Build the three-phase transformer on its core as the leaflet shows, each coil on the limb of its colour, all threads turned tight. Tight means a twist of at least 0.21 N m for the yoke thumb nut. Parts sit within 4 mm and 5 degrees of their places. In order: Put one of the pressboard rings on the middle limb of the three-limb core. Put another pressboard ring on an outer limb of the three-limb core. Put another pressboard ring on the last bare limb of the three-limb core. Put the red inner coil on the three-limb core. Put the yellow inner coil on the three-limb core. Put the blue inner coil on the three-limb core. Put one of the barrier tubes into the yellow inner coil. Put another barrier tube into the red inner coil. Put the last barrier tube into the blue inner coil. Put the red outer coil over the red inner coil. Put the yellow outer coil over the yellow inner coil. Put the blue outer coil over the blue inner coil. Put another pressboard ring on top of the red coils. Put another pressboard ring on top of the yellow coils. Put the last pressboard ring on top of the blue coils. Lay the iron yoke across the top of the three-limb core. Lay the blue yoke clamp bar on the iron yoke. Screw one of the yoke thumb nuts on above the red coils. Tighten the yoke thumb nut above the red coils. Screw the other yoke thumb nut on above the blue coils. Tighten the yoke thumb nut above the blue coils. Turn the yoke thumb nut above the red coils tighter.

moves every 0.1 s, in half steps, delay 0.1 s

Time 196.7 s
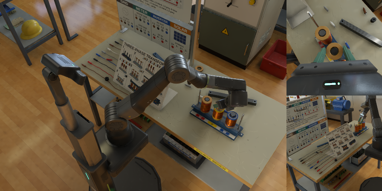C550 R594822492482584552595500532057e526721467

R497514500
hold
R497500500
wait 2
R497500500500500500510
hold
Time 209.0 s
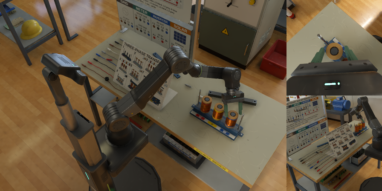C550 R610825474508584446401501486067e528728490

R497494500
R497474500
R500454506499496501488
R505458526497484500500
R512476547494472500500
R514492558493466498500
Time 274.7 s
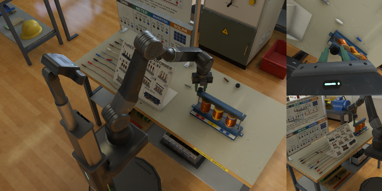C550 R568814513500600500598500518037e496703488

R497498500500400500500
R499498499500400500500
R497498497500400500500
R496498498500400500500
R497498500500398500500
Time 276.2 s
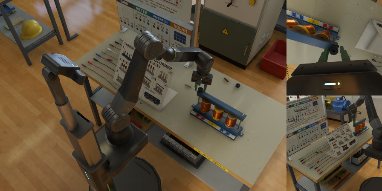C550 R568814513500600500401500515037e495702488

hold
hold
R497498500500500500462
hold
hold
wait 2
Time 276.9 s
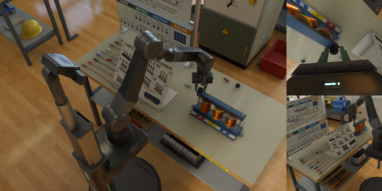C550 R568814513499600500400499505028e496703488

hold
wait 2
R496498498500542500500
R496498498500584500500
R496498498500600500500
R496498498500600500500
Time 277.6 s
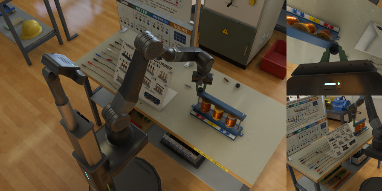C550 R568814513500600500410499543028e496703488

R496498498500600500500
R496498498500602500500
R496498498500602500500
R496498498500602500500
R494498500500602500500
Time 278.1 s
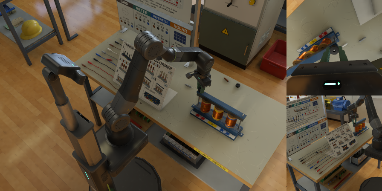C550 R568814513500600500481500598027e496703488

R494498500500600500500
R494498500499600501500
R494498500500602500500
R494498500500602500500
R494498500500600500500
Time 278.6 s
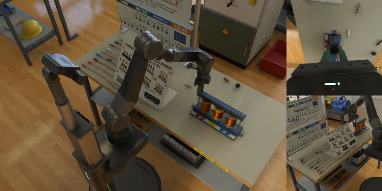C550 R568814513500600500568500574027e495702488

R494498500500600500500
R496498501500602500500
R496498501500602500500
R496498501500594500500
R496498501500560500500
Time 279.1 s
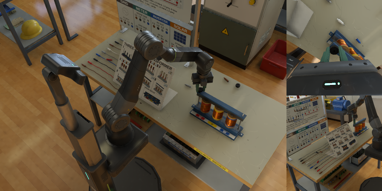C550 R568814513500600500600500490027e496703488

hold
hold
hold
R496498501500502500514
hold
hold
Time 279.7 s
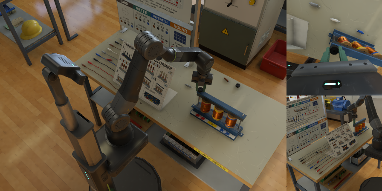C550 R568814513500600500596500472028e496703488

hold
hold
hold
R499484499
R499460499500498500500
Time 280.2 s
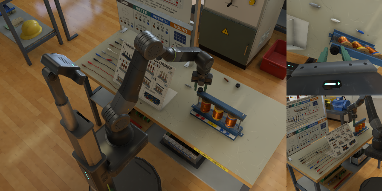C550 R568813513500600500596500472042e495702488

R501460516500490500510
R506486547500476500500
R513512571500466500500
R515522577500462500500
R515524577501462499500
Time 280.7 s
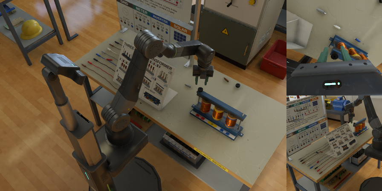C550 R571811526500600499600500495042e497706494

R514524575501462499500
R515526574500462500500
R515530574501462501500
R515538574503462500500
R513546571501464499500
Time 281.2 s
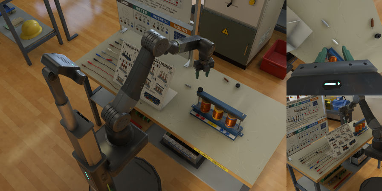C550 R575819547499600500595501531052e504716507

R509548555501472499500
R505544531501484499500
R503530511501492499500
R500512503500498500500
R497500500
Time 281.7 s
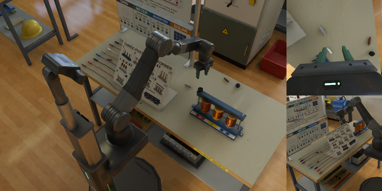C550 R577829555500600500590500544052e508724514

hold
hold
B500497500
B501489500
R500500497 B501476500
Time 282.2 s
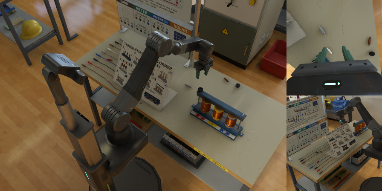C550 R579829554500600500590500544052e510724512

B502463500
B503453500
B503445501
B503439501
B503436500
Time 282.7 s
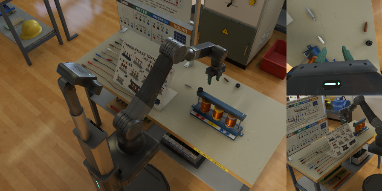C550 R598829538500600500590500544052e530724496

B504436500
B504439501
B503444501
B502451500
B502460500
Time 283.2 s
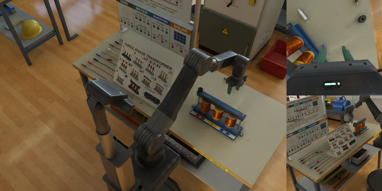C550 R624829518500600500590500544052e555724477

B502471500
B501484500
hold
hold
hold
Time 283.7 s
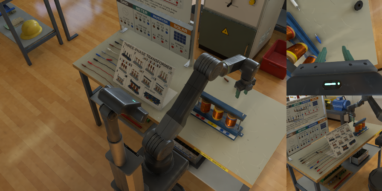C550 R629829514500600500590500544052e561724472

hold
hold
hold
hold
R501500513500492500500
R505500526500484500500
